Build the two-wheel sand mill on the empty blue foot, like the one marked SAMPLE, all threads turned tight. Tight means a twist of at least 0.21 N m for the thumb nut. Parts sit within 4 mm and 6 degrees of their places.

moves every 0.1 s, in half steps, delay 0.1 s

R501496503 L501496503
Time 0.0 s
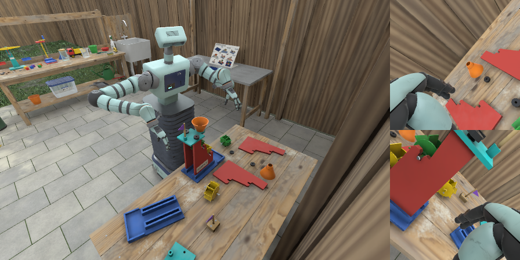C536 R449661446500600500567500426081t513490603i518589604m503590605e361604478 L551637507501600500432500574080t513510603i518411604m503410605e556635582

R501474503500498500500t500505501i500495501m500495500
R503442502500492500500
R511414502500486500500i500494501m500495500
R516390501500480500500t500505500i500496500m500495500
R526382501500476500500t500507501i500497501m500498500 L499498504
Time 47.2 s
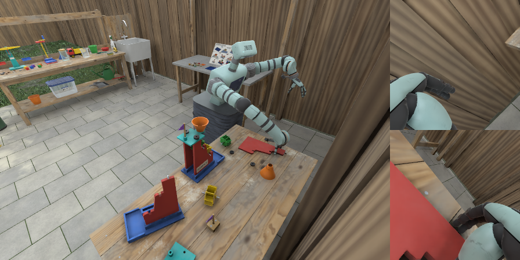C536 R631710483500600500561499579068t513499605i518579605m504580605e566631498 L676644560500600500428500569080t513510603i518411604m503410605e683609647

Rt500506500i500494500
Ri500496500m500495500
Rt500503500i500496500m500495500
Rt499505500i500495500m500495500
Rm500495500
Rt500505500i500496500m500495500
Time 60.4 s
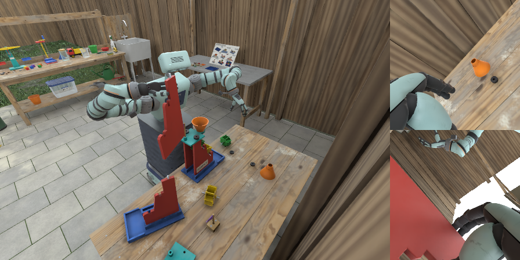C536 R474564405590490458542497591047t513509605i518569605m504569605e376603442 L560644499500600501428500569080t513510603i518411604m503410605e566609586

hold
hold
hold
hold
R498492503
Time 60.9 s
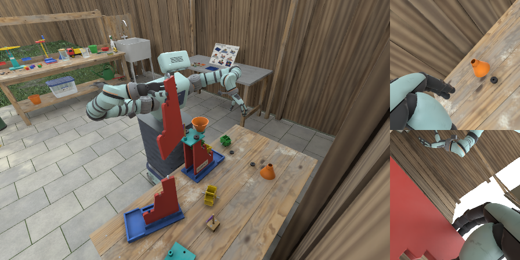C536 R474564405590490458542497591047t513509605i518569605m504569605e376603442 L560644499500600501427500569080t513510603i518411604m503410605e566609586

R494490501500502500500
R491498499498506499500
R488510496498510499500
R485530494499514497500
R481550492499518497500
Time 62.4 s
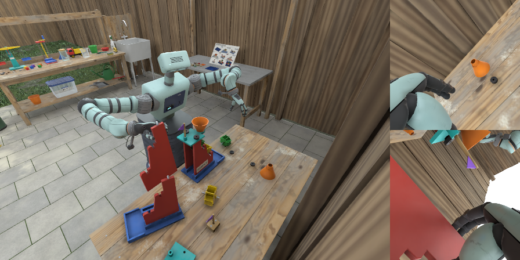C536 R459609394562485423577492563047t513509605i518569605m504569605e355609458 L560644499500600501427500569080t513510603i518411604m503410605e566609586

R479582488500520500500
R481582489499520497500
R484576491498518499500
R489568495500516500500
R492554497500512500500
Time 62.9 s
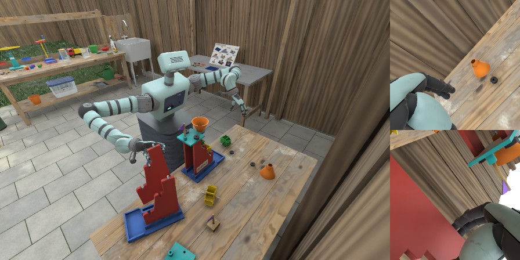C536 R453635390545485412588490547047t513509605i518568605m504569605e356613456 L560644499500600501427500569080t513510603i518411604m503410605e566609586

R496538499499508502500e522486479
R497522501e520486482
R499512502e515492486
hold
hold
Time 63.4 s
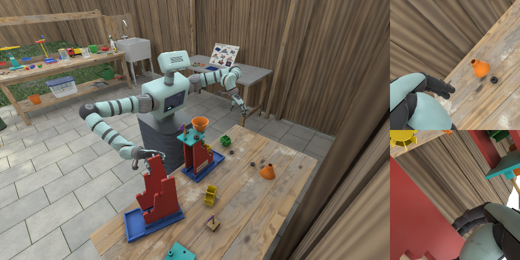C536 R452642389542485411589490544047t513509605i518568605m504569605e359611453 L560644499500600500427500569080t513510603i518411604m503410605e566609586

hold
hold
hold
R501492503
hold
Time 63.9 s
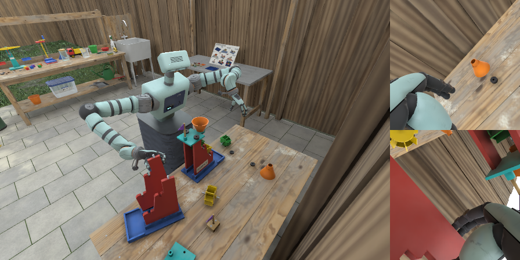C536 R452642389542485411589490544047t513509605i518568605m504569605e359611453 L560644499500600501427500569080t513510603i518411604m503410605e566609586

hold
hold
R501498503
R502502504
R503504502
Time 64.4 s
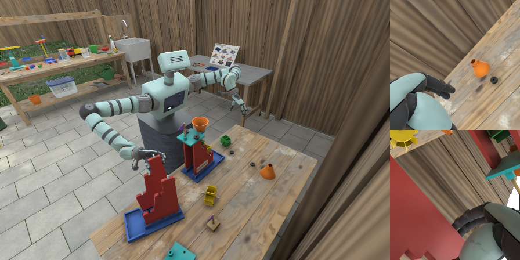C536 R453642389542485411589490544047t513509605i518568605m504569605e359611452 L560644499500600501427500569080t513510603i518411604m503410605e566609586

R505506503
R505508506
R506506509
R505504513
R505504518t503535490
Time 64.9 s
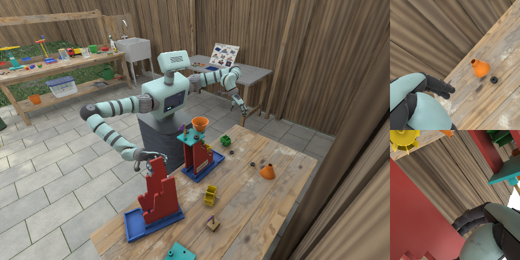C536 R454646391542485411589490544047t511509604i518568605m504569605e361610451 L560644499500600501427500569080t513510603i518411604m503410605e566609586

R505500521
R509498523
R510496524
R512496521
R513496514503500499500
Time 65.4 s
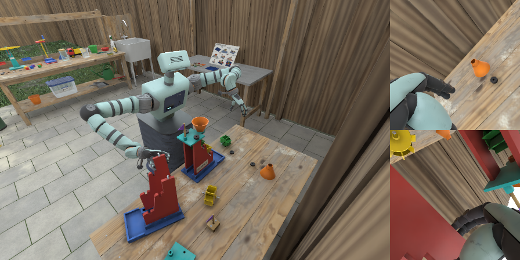C536 R457646396542485411589490544047t513509605i518568605m504569605e362610450 L560644499500600501427500569080t513510603i518411604m503410605e566609586

R512496504504500501500
R508494491508500503500
R501492481509500504500
R494492474511500505500
R489494470511500505500
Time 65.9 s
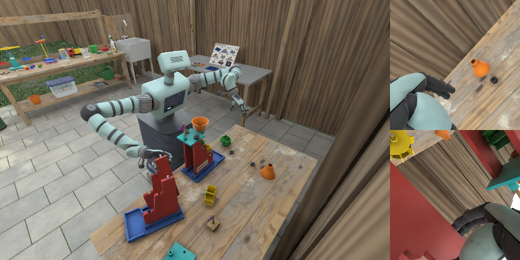C536 R458646392543493410590489543047t514509605i518568605m504569605e362610450 L560644499500600500427500569080t513510603i518411604m503410605e566609586

R485494473509500504500
R481494478507500505500
R481494485
R484492491502500501500
R491492496
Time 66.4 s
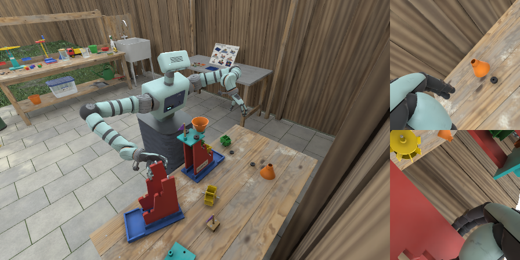C536 R454646385543500410590489543047t514509605i518568605m504569605e361610452 L560644499500600501427500569080t513510603i518411604m503410605e566609586

R494494498
hold
hold
hold
R499496504498500503500
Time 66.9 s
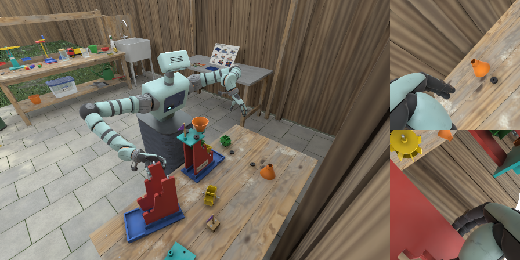C536 R453646385543500410590489543047t514509605i518568605m504569605e360610452 L560644499500600501427500569080t513510603i518411604m503410605e566609586

R499496504497502505500
R505500506495502507500
R513504509495500507500
R518508512495498511500
R521512515495500511500
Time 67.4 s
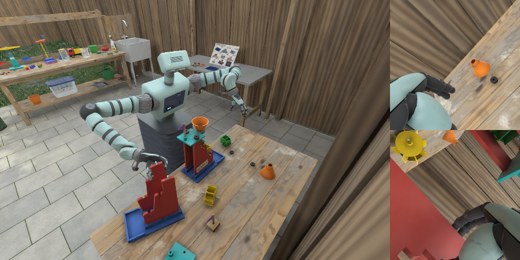C536 R455648386543499410590497543047t515509605i518568605m504569605e362610451 L560644499500600501427500569080t513510603i518411604m503410605e566609586

R518512512496500509500
R512510508t499535490
R504506505
R502506504
R502506504
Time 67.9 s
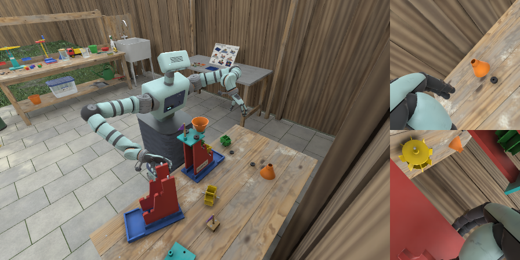C536 R458652387543500410590501543047t514509605i518568605m504569605e364610448 L560644499500600501427500569080t513510603i518411604m503410605e566609586

R501506503t499527494i499482497m500490498
Rt500509499i500494499m500497499
R499496504t500499500i500501500m500501500
Rt501499500i500501500m500501500
Rt500499500i500502500m500502500
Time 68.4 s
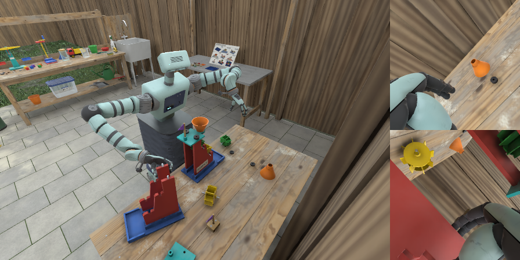C536 R459653388543500410590501543052t514506604i518571605m504571605e365610448 L560644499500600500427500569080t513510603i518411604m503410605e566609586

Rt500499500i500502500m500502500
Rt500494500i500505500m500506500
Rt499490500i500511500m500512500
Ri500512500m500512500
Rt499495500i500506500m500506500
Rt499499500i500499500m500499500
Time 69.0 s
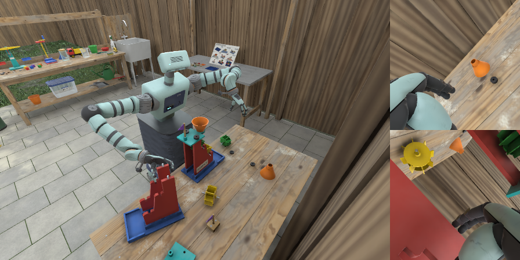C536 R459653388543500410590501543073t513497604i518582606m504583605e365610448 L560644499500600501427500569080t513510603i518411604m503410605e566609586

hold
Rt500501500
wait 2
R497496508
R494496513
R491496520
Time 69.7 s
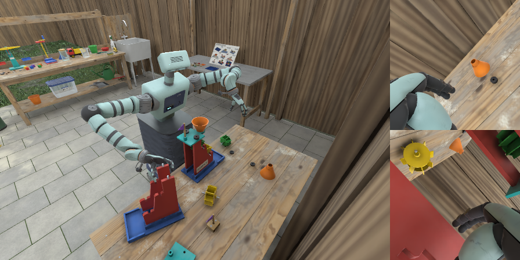C536 R458653389543500410590501543070t513498605i518580606m504581605e364610448 L560644499500600501427500569080t513510603i518411604m503410605e566609586

R488496528
R485496536
R482496541
R483496539
R484498533
